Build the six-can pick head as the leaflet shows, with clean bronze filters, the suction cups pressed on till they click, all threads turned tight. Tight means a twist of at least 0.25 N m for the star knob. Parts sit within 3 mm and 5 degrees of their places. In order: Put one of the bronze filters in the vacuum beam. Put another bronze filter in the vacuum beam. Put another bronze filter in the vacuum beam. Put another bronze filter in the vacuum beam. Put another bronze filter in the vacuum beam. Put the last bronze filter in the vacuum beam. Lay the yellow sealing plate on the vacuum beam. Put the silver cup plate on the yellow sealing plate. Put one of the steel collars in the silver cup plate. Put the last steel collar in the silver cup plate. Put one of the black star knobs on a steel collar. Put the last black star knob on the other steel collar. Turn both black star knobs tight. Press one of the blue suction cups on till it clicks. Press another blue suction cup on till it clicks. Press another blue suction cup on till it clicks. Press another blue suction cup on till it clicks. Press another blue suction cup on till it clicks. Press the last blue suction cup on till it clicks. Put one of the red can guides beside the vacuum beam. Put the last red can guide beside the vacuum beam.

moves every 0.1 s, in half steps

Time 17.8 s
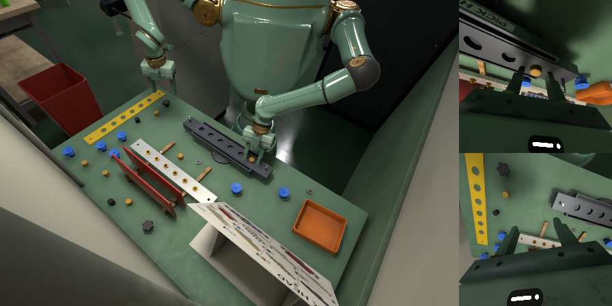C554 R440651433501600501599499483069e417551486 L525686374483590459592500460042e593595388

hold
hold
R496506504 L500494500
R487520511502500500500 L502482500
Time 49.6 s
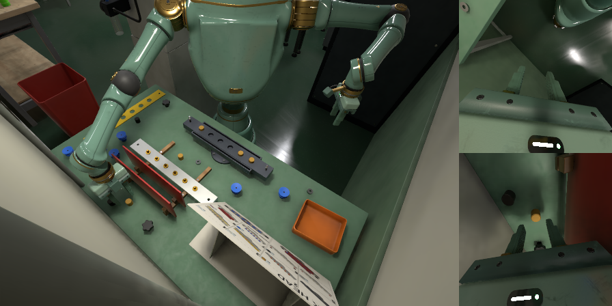C554 R412691337518597485563500578042e413628416 L605660407500600500506500600042e647592464

R502528503499500498500
R502530503
R500526504
R501518502
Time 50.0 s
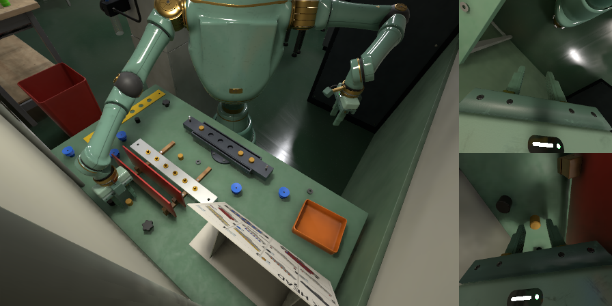C554 R413697338519597485563500578042e414629416 L605660407500600500506500600042e647592464

hold
hold
hold
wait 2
R500500500498500501460
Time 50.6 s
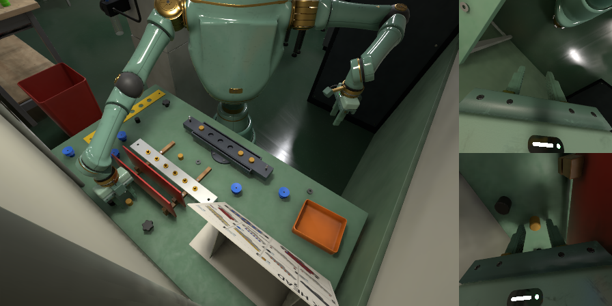C554 R413698338519597485563500578042e415629415 L605660407500600500506500600042e647592464

R500500500498500501460
R499500503500500500460
hold
R500496500
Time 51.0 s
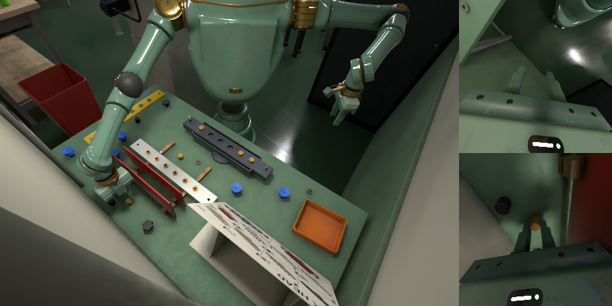C554 R413698338519597485563500578020e415630416 L605660407500600500506500600042e647592464

R500480500
R500458500
R501432502
R501412502
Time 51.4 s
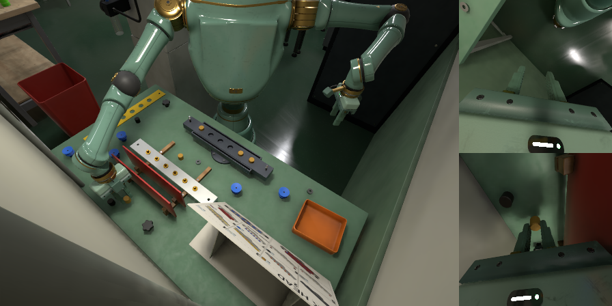C554 R413690338519597484563501578020e411629418 L605660407500600500506500600042e647592464

R505398504
R511394507502504499500
R525400515502510499500
R539414526502516499500
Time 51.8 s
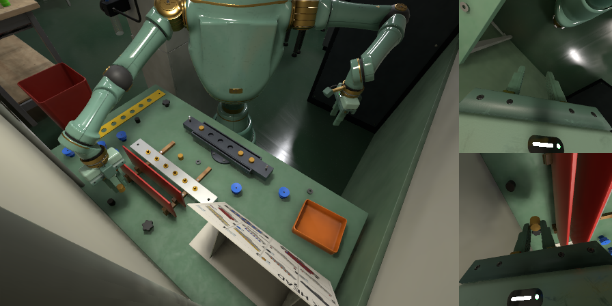C554 R415669339518597484565501576020e405625420 L605660407500600500506500600042e647592464

R559434537502524499500
R576454546502530499500
R586476551502532499500
R590490554501534497500
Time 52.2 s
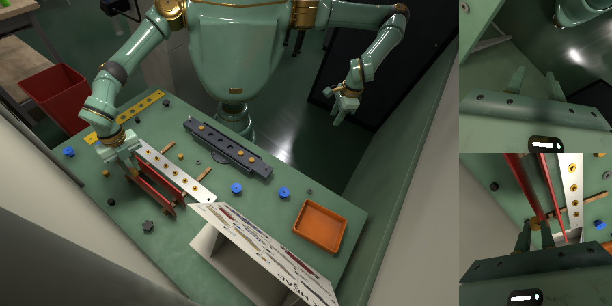C554 R429658348514597480579501561020e400625424 L605660407500600500506500600042e647592464

R592498557501532497500
R594500556501530497500
R594500556501524497500
R594500556501518497500
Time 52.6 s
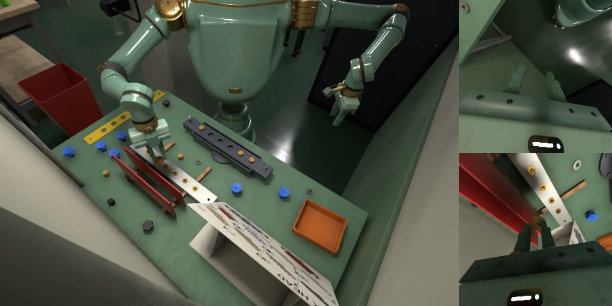C554 R448658359510597477590501543020e399626425 L605660407500600500506500600042e647592464

R596502557501512497500
R594502556502508499500
R594500556500504500500
R596500557
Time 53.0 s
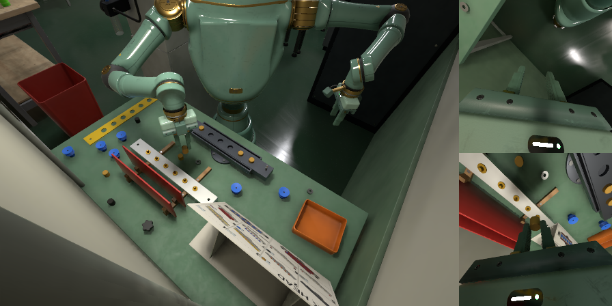C554 R468658371508597477593501537020e405626421 L605660407500600500506500600042e647592464

R595502558e549506469
R595504558e555508467
R591510555e559510470
R590522554
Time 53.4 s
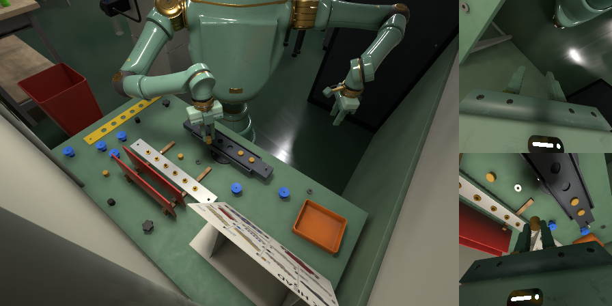C554 R487660383508597477593501537020e416627414 L605660407500600500506500600042e647592464

R584536552
R573550545
R555564535
R537572523e531560528
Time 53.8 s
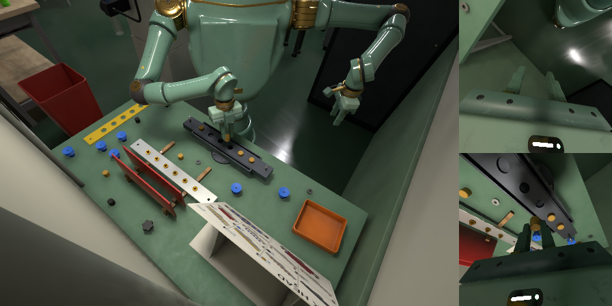C554 R503670392508597477593501537020e428633412 L605660407500600500506500600042e647592464

R517562513
R505544504
R498524501
hold
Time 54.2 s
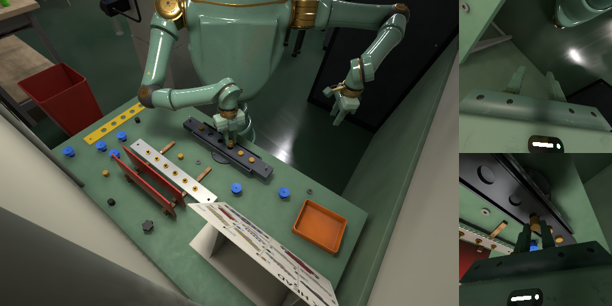C554 R505680393509597477593500537020e430641417 L605660407500600500506500600042e647592464

hold
hold
R500502500
R499506498
R499508498
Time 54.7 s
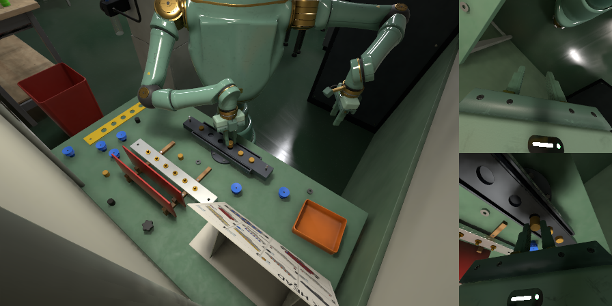C554 R505680393509597477593500537020e430642417 L605660407500600500506500600042e647592464

R499508498
R499508498
R500508500
R500508500
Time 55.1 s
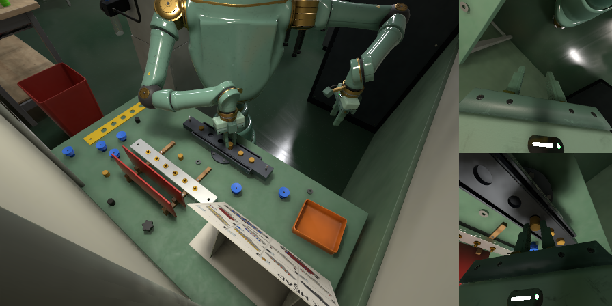C554 R505683393509597477593500537020e430643418 L605660407500600500506500600042e647592464

R500510500
R500510500
R501508502
R501508502
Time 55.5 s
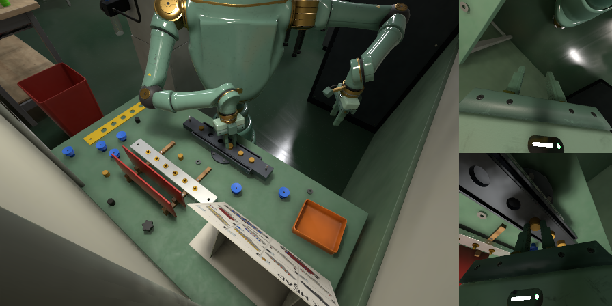C554 R505685393509597477593500537020e430644419 L605660407500600500506500600042e647592464

R500510500
R498508501
R500498500
hold
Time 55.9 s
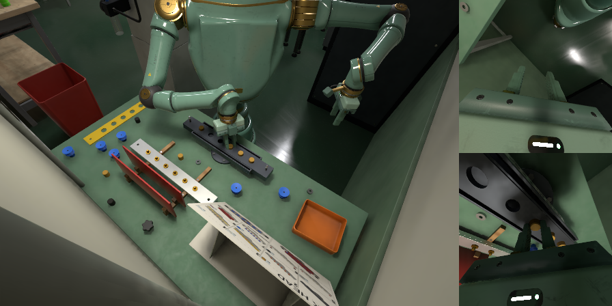C554 R505686393509597477593500537020e430644419 L605660407500600500506500600042e647592464

R500500500
hold
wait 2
R498500501500500500522
hold
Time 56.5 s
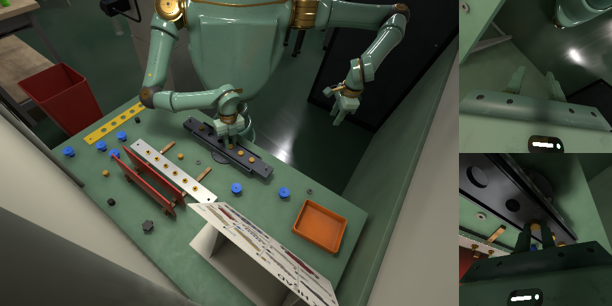C554 R505686393509597477593500537022e430644419 L605660407500600500506500600042e647592464

hold
hold
R500498500
R500482500
R498462501
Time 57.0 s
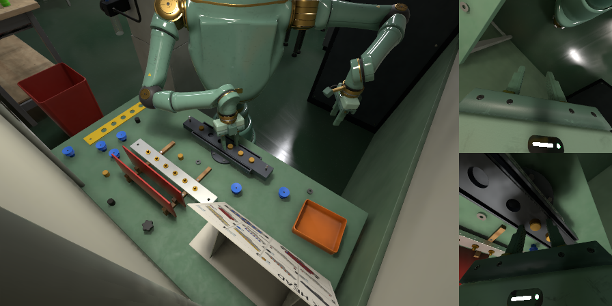C554 R505685393509597477593500537042e430643419 L605660407500600500506500600042e647592464

R487440498501496502500
R474424495502490503500
R447422489503482505500
R425434487505474509500
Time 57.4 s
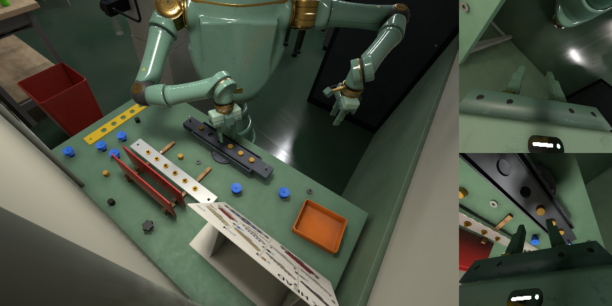C554 R500670392509597478590502543042e425634414 L605660407500600500506500600042e647592464

R405452482506466510500e425462512
R394468479507462512500e421474528
R388482480509460511500e421482540
R387492478509458511500e426486544
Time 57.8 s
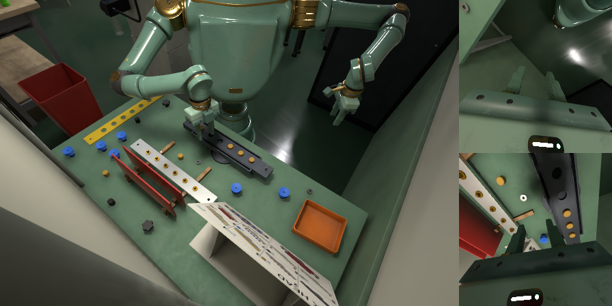C554 R479663388507599484576505565042e409628419 L605660407500600500506500600042e647592464

R386498479509458511500e432490547
R387500478508460509500e441490546
R387500478508460509500e447488548
R388500480508460509500e455488543
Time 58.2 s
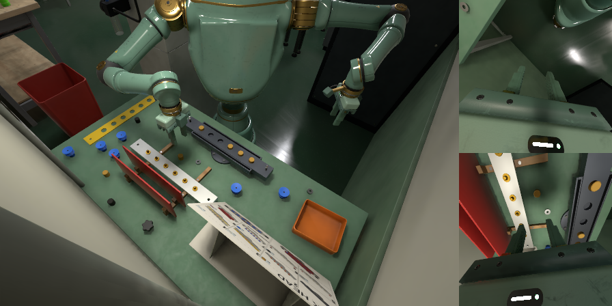C554 R455663383504600492552505585042e396626429 L605660407500600500506500600042e647592464

R387498478507460508500e461488540
R389500477507462508500e468490535
R389500477506466506500e473488530
R390500479505472504500e477490528
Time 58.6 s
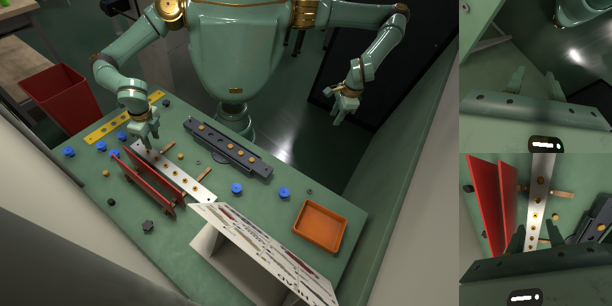C554 R435663379502600497530502595042e389623436 L605660407500600500506500600042e647592464

R390498479504480502500e481492523
R389498477504486502500
R389500477502490503500
R391502476
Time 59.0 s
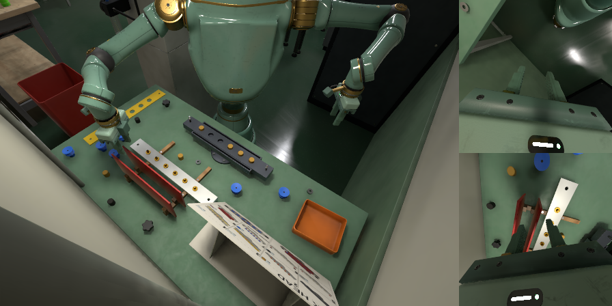C554 R409663373501600501515499599042e386621441 L605660407500600500505500600042e647592464

R395512476
R399526478
R414550481
R434572483e523536491
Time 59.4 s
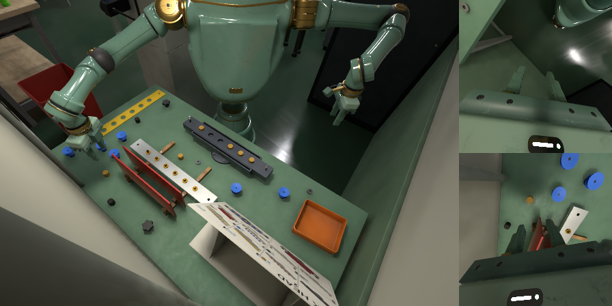C554 R388669369501600501515499599042e386623440 L605660407500600500506500600042e647592464

R457588490
R478594494
R491578496
R499556498
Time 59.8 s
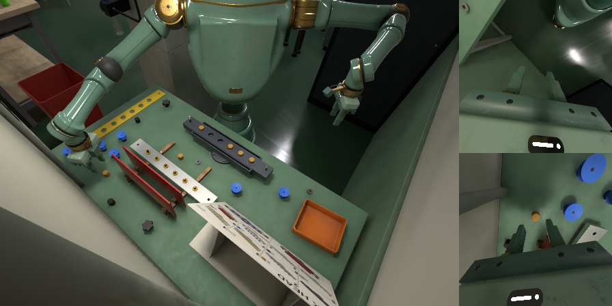C554 R381686368501600501515499599042e391630439 L605660407500600500506500600042e647592464

R502530499
hold
hold
hold
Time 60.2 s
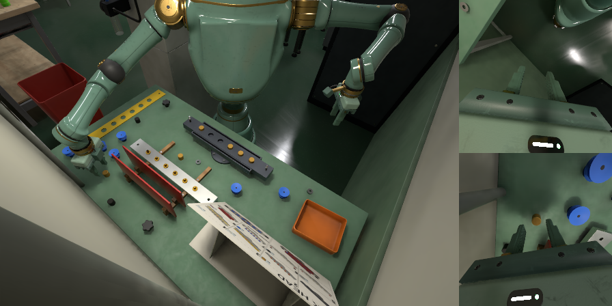C554 R381690367500600500515500599042e392632439 L605660407500600500506500600042e647592464

R503510501
R503520501
R503528501
R501530502
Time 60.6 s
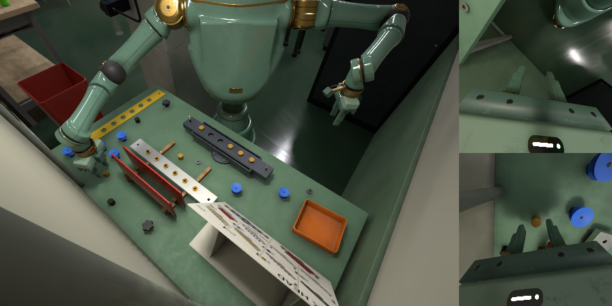C554 R382693368500600500515500599042e393633439 L605660407500600500506500600042e647592464

R501526502
R501518502500498500500
R501508502
hold
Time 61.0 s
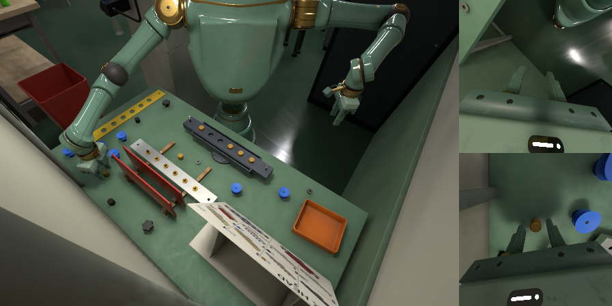C554 R382698368500600500515500599042e394634438 L605660407500600500506500600042e647592464

hold
R500500500
hold
R500500500500500500460
R500498500500500500460
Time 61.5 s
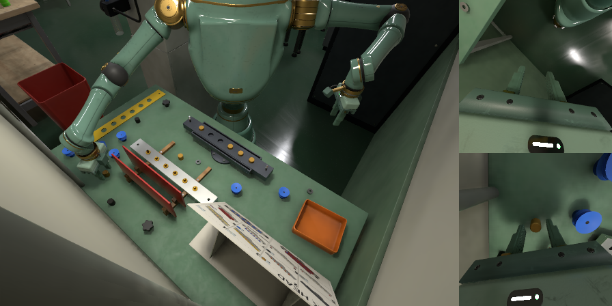C554 R382698368500600500515500599042e394634438 L605660407500600500506500600042e647592464

R501498502500500500463
hold
R500488500
R500470500
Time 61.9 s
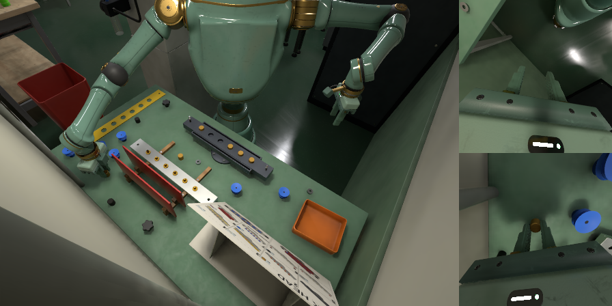C554 R382698368500600500515500599020e394634438 L605660407500600500506500600042e647592464

R500442500
R501416502
R499398503
R498390501
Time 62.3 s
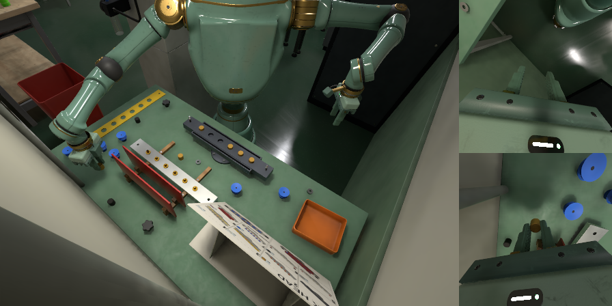C554 R382682368500600500515500599020e390629440 L605660407500600500506500600042e647592464

R504398502
R509410504
R526428508
R548446514
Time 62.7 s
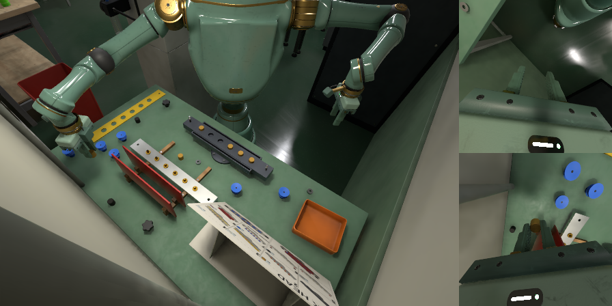C554 R385663368500600500514500599020e386621440 L605660407500600500506500600042e647592464

R573468522
R593484528
R605496533
R611500534501502497500
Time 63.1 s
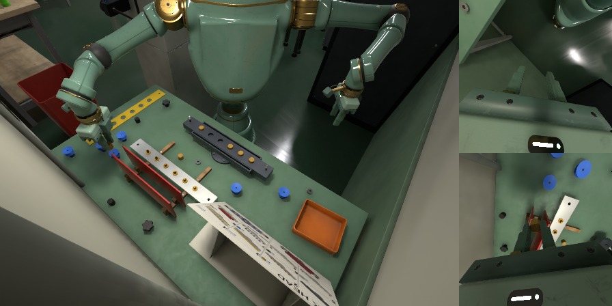C554 R402659374499600500514500599020e384619442 L605660407500600500506500600042e647592464

R613500533e508508490
R611500534
R610500533
R610500533
